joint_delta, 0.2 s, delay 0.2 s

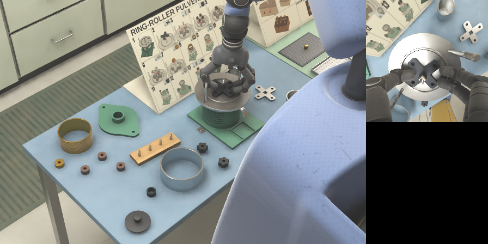R joints 99 49 -123 107 -61 -3 -87, 713 -328 131, 4 3 -100, -60 -80 -4, 49, tips 0 -37 161, 15 35 160, -15 34 160. Torso joints 819. Base. Camera -312 582 1360, 57 -41 -71, -58 -82 1

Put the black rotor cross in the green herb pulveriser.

R504502502504496501503501t500499501i500502503m500501502
